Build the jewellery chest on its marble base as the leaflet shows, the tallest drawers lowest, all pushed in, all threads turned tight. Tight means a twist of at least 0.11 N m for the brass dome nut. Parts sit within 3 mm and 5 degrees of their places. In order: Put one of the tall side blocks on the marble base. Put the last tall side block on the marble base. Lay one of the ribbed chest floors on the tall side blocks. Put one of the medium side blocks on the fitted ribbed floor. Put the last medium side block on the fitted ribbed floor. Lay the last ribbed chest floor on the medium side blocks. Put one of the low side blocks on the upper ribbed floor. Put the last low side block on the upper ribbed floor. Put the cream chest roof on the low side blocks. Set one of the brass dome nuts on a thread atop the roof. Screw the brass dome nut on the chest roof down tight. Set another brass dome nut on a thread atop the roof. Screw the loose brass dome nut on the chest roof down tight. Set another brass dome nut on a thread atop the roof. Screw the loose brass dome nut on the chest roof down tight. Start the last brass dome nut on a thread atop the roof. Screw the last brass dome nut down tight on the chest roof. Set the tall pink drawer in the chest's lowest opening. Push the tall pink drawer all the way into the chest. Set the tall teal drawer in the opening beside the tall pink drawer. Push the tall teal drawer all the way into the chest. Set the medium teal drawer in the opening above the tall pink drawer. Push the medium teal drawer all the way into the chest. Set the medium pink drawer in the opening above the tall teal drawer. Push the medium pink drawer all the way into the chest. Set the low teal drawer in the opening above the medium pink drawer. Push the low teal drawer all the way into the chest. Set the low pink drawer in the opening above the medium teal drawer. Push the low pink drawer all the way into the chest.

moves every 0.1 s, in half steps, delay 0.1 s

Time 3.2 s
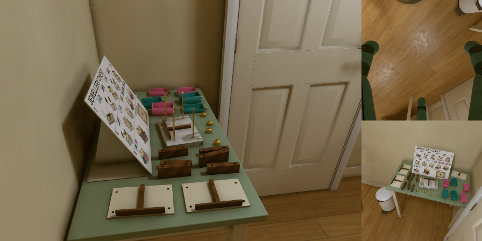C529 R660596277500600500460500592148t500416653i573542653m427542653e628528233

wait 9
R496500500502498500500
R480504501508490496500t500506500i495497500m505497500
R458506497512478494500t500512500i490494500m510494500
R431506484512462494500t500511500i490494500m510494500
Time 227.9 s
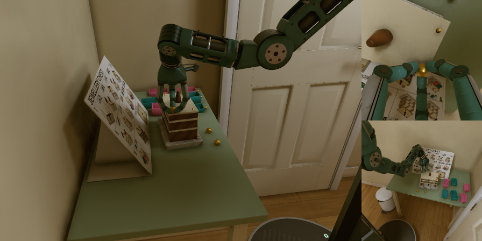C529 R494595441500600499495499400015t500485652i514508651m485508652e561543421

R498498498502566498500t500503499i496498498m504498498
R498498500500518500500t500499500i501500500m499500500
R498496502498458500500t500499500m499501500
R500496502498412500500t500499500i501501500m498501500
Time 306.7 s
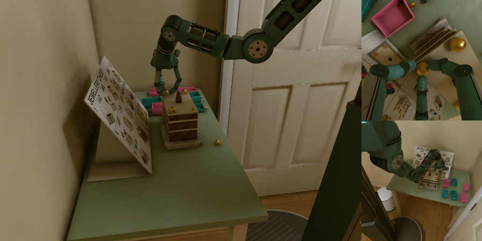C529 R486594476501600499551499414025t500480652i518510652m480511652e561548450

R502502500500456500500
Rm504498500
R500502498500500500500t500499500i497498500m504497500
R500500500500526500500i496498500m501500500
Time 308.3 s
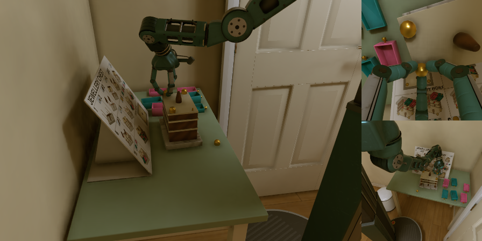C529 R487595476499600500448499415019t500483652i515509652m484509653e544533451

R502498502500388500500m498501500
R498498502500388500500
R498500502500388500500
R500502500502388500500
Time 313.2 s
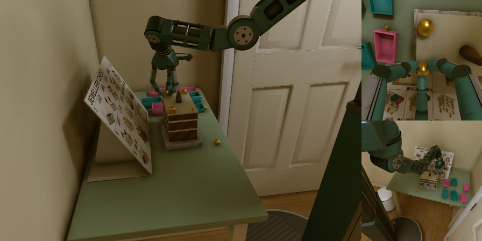C529 R487594477500600499481499402021t500482652i517510652m483510652e549539450

R498500500500386500500
R500502500500388500500t500499500m500500499
R502504498500390500500m501500500
R502502498500414502500t500505500i498499501m504498500
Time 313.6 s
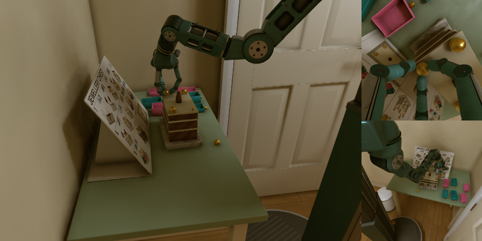C529 R487594476501600499560499420024t500480652i517510651m482511652e561548450

R502502500500458502500t500505500m503498501
R502502500t500505500i497498501m504498500
Rt500499500i496498500m499500500
R500500500500526500500t500503498i497498498m504498498
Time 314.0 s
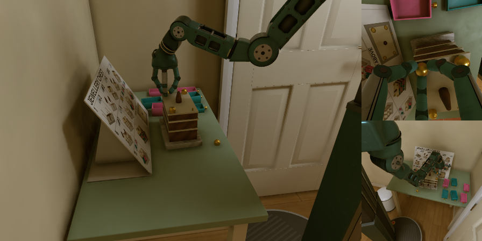C529 R487595476500600500586500449019t500483653i516509653m484509653e565551452

R500500502500568500500t500508496i492495495m509495495
R498498502500600500500t500511496i489494494m513493494
R498496502500612500500t500511495i489494494
R500496502502612500500t500511495i488493493m514492493
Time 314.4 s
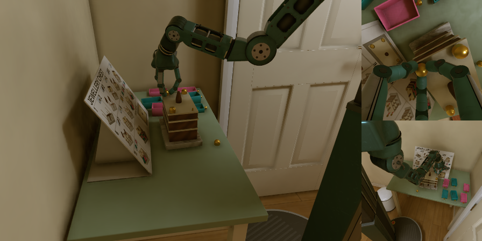C529 R487595476500600499566499424017t500484652i514508652m485509652e561548450

R502496502502610500500t500512494i486492492m515491491
R502496502500610500500t500513494m516490491
R500498500500612498500
R500498500500588498500t500506497i493496496m508495496
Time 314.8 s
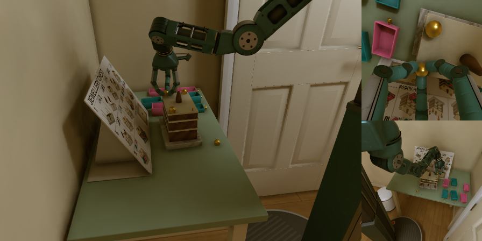C529 R487595476499600499480499402016t500484652i514508652m485509652e550539450

R500498500500544500500t500499500i499500500m499500500
R500498502500488500500i501500500
R502496502498432500500t500499500i501501500m498501500
R502496502498400500500t500498500i501501500m498501500
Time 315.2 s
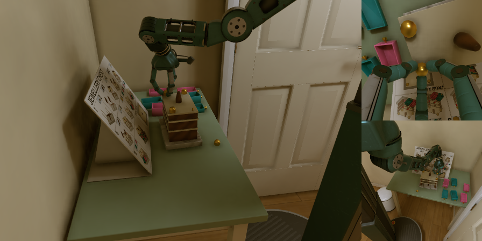C529 R487595476499600500448500414019t500483653i516509652m484509652e543533451

R500498502500388500500t500497500i501501499m497501500
R498500502500388500500i502501499
R498500500500388500500m499500500
R500502500500388500500t500499500
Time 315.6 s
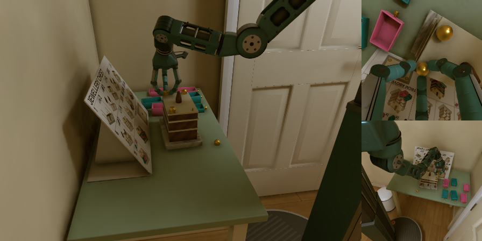C529 R487594477500600499523499403024t500480653i517510652m482511652e555544450

R502504498500388502500i500500501
R504502498502414502500t500505500i498499501m504498500
R502502500502458502500
R502502500t500505500i496498500m504498500
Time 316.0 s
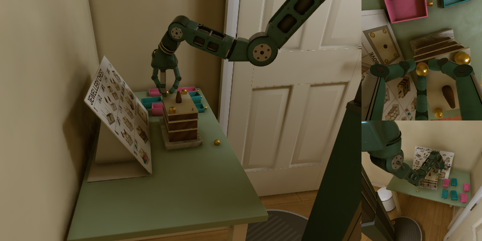C529 R487595476500600500584500445024t500480653i518510652m482510652e564550452

Rt500500499i496498500m501500500
Ri496498500
Rt500505498i497498498m505497498
Rt500510497i492495495m510494495
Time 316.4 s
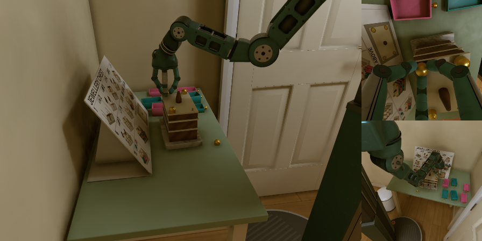C529 R487595476500600500586500449019t500482652i515509653m484509653e565551452

R500500500500526500500t500511497i491495495m511493495
R498496502498570498500t500511496i490494495m512493494
R498496502498600498500t500510495
R500496502502610500500t500511495i489493494m513492493
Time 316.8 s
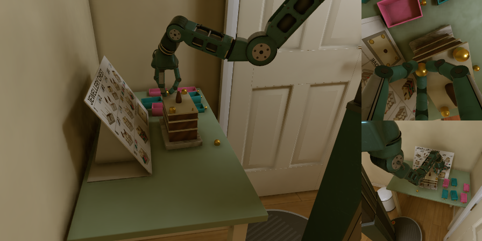C529 R487595476501600499565498424016t500484653i514508652m485509653e563550451

R502496502502612500500t500512494i487493493m515491492
R502496502502612500500t500513493i486492491m516490490
R502496502500612500500m517490490
R500498500500612500500i486492492
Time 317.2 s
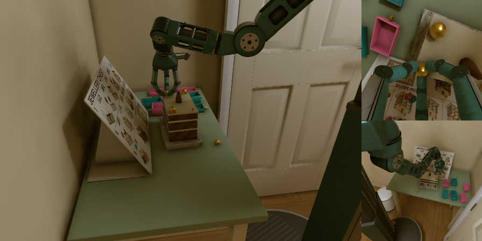C529 R487595476500600499489499401016t500485652i514508652m485509652e552542449

R500498498502588500500t500507497i493496497m509495496
R500498500502544500500t500500501i500500501m500500501
R500496502500488500500t500499500i501500500m499501500
R502496502498432500500t500499500i501501500m498501500
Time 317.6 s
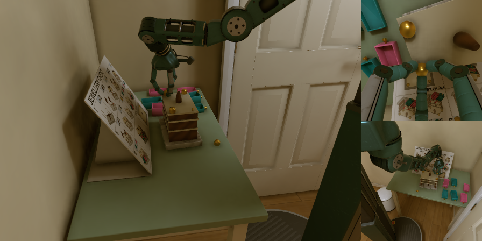C529 R487595476500600500444500417018t500483653i515509653m484509653e542531451

R502496502498398500500t500498499i501500499m498501499
R500498502500388500500t500498499i501501499m498501499
R498500502500386500500t500497499i502501499m497501499
R498502500500388500500t500498500m498501500
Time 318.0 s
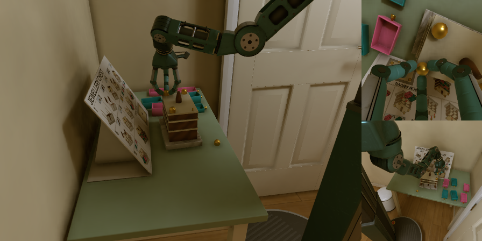C529 R487594476500600499513499401023t500481652i517510652m482510652e552542450

R500502500500388500500t500498500i501501500
R502504498500388502500
R502502498500414502500t500505500i498499501m504498500
R502502500502458502500t500504500
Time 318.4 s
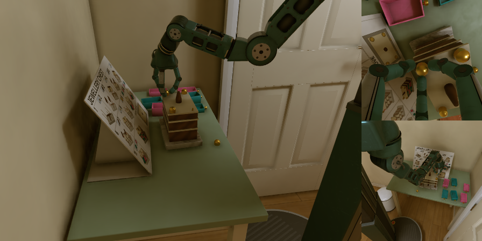C529 R487595476500600499580499440026t500479652i518510652m481511652e563550451

Rt500505500i497498500m504498500
Rt500500501i496498500m504498500
R500500500498526498500i496498500m499500500
R500498502498570498500t500505497i495497497m505497497
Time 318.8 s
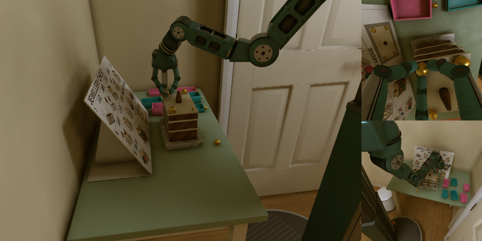C529 R487595476500600500585500448020t500482653i516509653m484509653e565551452

R498496502500600500500t500511495i490494494m511493494
R498498502502610500500t500513494i487492492m515491492
R500496502502612500500t500513494i486492492m516490491
R502496502502612500500
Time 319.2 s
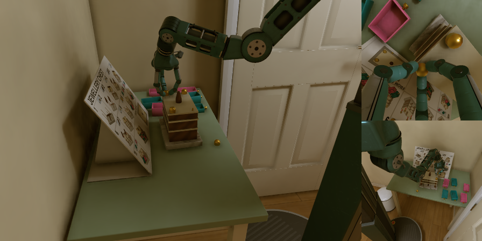C529 R487595476500600499530499405016t500485652i514508652m485509652e558547450

R502496500500612500500
R500498498500612500500
R500498498500588500500t500506497i493496496m508495496
R500498498500544498500t500501500i500500501m500500501
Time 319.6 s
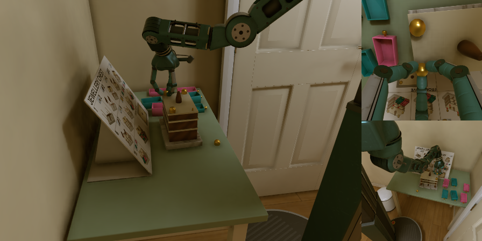C529 R487595476499600499452499412016t500485652i514508652m485509652e546535451

R500496500500488498500t500499500i501500500m499501500
R502496502500432500500t500499500i501501500m499501500
R502496504500398502500t500498499i501501499m498501499
R500498502500388500500t500498499i502501499m498501499
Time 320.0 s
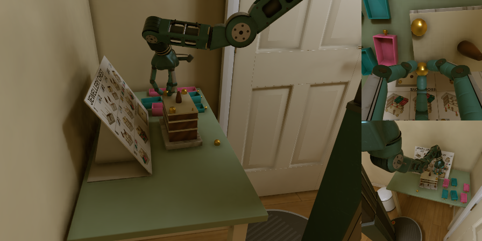C529 R487595476500600499472499404021t500482653i516509652m483510652e546535451

R498500502500388500500m498501500
R498500500500388500500t500498500
R500502500500388500500
R502504498500388502500t500498501i501501501
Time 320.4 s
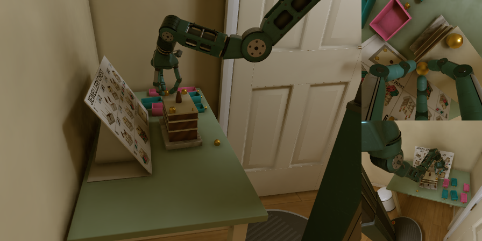C529 R487594476501600499551499414025t500480652i518510652m481511652e558546450

R504502498502414502500
R502500500502456502500
hold
hold
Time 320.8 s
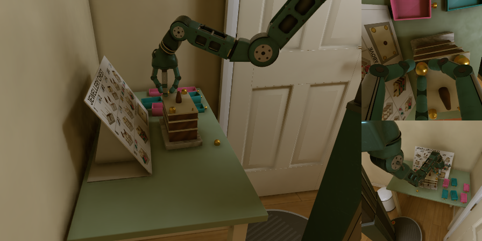C529 R487595476500600500586500450027t500478653i519511653m481511652e565551452

hold
hold
R502500500
R504500500
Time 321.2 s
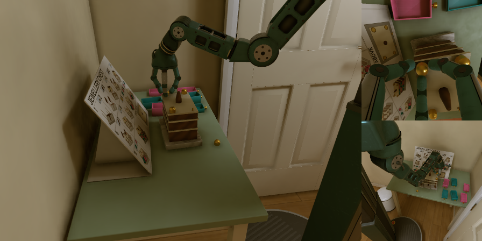C529 R487595476500600500586500450027t500478653i519511653m481511652e565551452

hold
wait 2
R500502500
R500504498500502500500t500504500i497498500m502499500
Rt500506500i495497500m504498500
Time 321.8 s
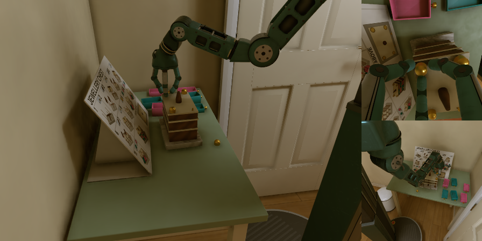C529 R487595476500600500586500449027t500478653i519511653m481511652e565551452

R500502500t500506500
R500502500t500501499i495497500m504498500
Ri499500500m502499500
Rt500509496i492495495m507496496
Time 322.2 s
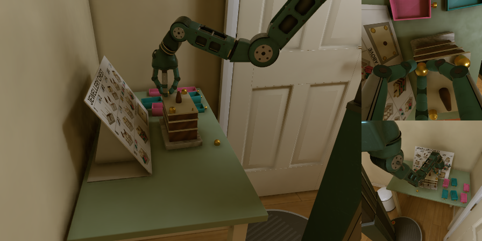C529 R487595476500600500586500449019t500481653i515509653m484509653e565551452

Rt500510497i491495495m508495496
Rt500510497i491495495m508495496
R500500500498506500500t500509496i490494495m509495495
R500500500498536498500t500510496i489494494m511494494
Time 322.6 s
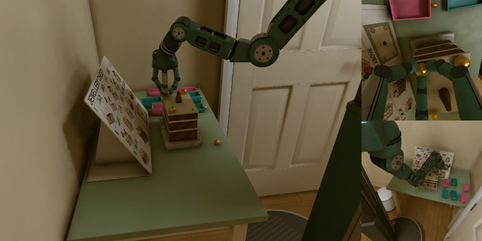C529 R487595476500600500586500448017t500483653i514508652m485509652e565551452

R498500502500570498500t500511495i488493493m512494494
R498500502500586500500i487493493m513493493
R500500502500588500500t500512495i485492492m514493493
R500500502500590500500t500513494i485492492m515492492
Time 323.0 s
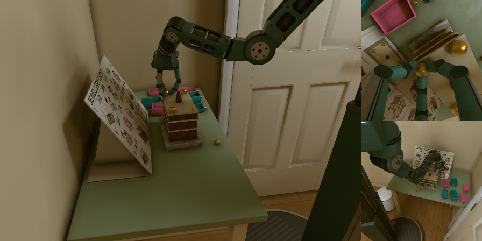C529 R487595476500600499551499414016t500484652i514508652m485508652e561549450

R500500502502590498500i484491491m516491491
R502498502500590498500t500514493i483491490m517491490
R502498502500590500500t500515492i482490489m518490489
R500500500500588500500t500516492i481490489m519490489
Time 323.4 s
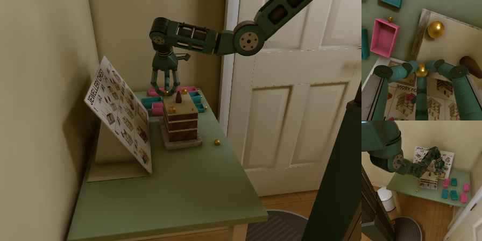C529 R487595476500600499487499401015t500484652i513508652m485508652e552541449

R500500500500582500500t500517491i480490488m520490488
R502500500500552498500t500518490i479489487m520490488
R506502498498522498500t500520489i476487485m518491488
Ri475487485m519491488
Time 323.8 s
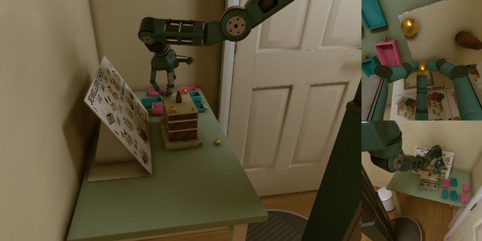C529 R487595476500600500443500418015t500485652i515509652m488507651e542531451

Ri475487485m520490488
Rt500515493i481490490m516493491
R504500498t500505498i493496497m506497497
R504498498500492500500t500499500i501500500m499500500
R506496500498452500500t500499500
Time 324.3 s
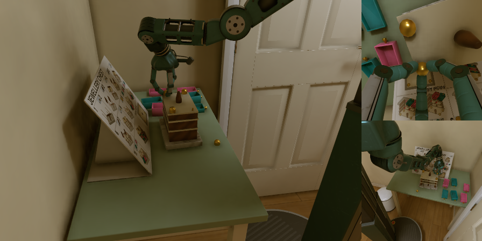C529 R487595476500600500442500418016t500484652i515509652m487508651e542531452

R506494502498410500500t500498500i501501500m499501500
R504494502500390502500t500498499i502501499m499501499
R500498500500386502500t500497500i503502500m499501499
R498500500500386500500i502501500
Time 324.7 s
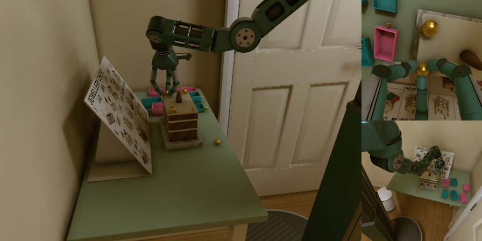C529 R487594477500600499491499400022t500482652i517510652m483510652e551541450

R496500500500386500500m500500499
R498502500500384502500t500499500
R502504498500394504500
R502504498500434504500t500499500m499500501
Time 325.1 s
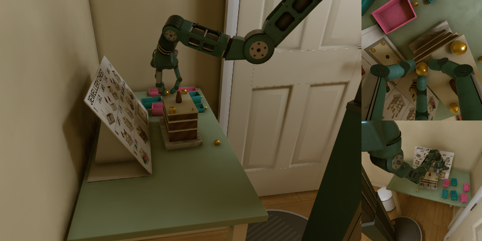C529 R487595476502600499568498426025t500480652i519511652m483510651e561549451

Rt500503500i498499500
R500502500t500505500i496498500m502499501
R500502500t500505500
Rt500499500i496498500m503498501
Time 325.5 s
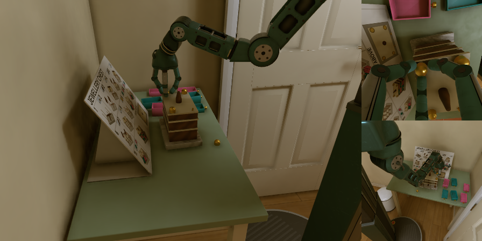C529 R487595476500600500586500449023t500482653i518510652m482510652e565551452

Rt500499500i496498500m504498500
Rt500502499i499499499m501499499
Rt500510496i490494494m509495494
Rt500517493i482490489m518490489
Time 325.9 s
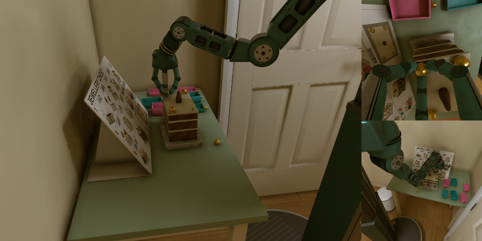C529 R487595476500600500586500449019t500482653i515509653m484509653e565551452

Rt500520490i477487485m523487485
hold
R500500500500506500500
R500498500500536500500
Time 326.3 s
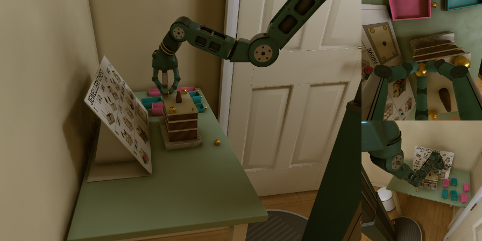C529 R487595476500600500586500449015t500484652i514508651m486508651e565551452

R498498502500570498500
R498498502500586498500
R500498502500590500500
R500498502500590500500
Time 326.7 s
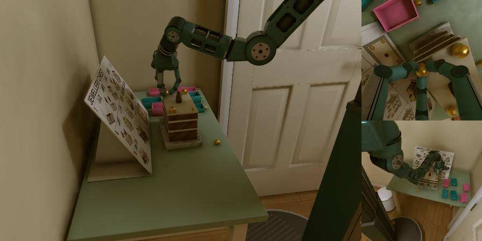C529 R487596476501600500558499418015t500485652i514508651m486508651e561549450

R500498502500588500500
R502498502500588500500
R502498502500590500500
R500498500500590500500
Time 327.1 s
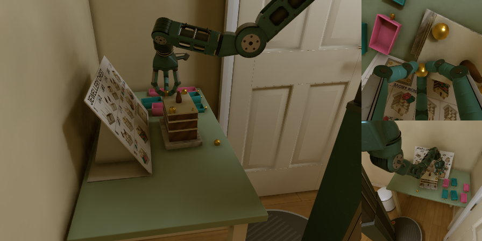C529 R487596476500600499496499400015t500485652i513508651m486508651e552542449

R500500500500584500500
R502500500500554498500t500520489i477488486m521489487
R506500498498522498500i476487485m518491488
Ri475487485m517492489
